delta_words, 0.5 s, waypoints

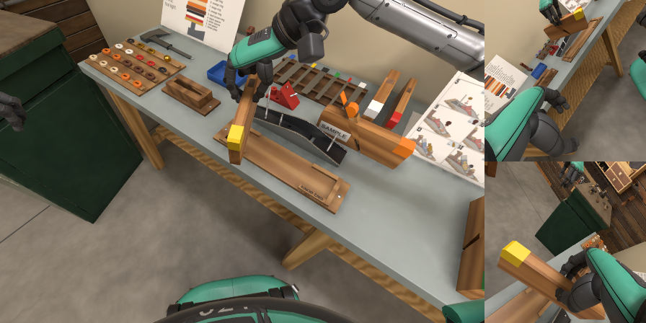R 17 294 361, 1 100 8, -98 -1 20, 17, tips 15 31 124, 23 63 125, 5 63 125, -10 43 56, -22 41 51. L -455 307 274, 0 100 1, -88 0 -47, 51, tips 15 -14 124, 23 -79 125, 6 -80 125, -10 -40 66, -21 -39 59. Base. Camera 1275, 2 83 56, 100 -2 0

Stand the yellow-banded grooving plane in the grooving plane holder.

R right 22 near 124 tipaway 1 ccw 16 close 15t501525491i498486495m500487495r500500500l500500500 L up 1 tipaway 0 open 1t500500500i500500500m500500500r500500500l500500500 B500500500
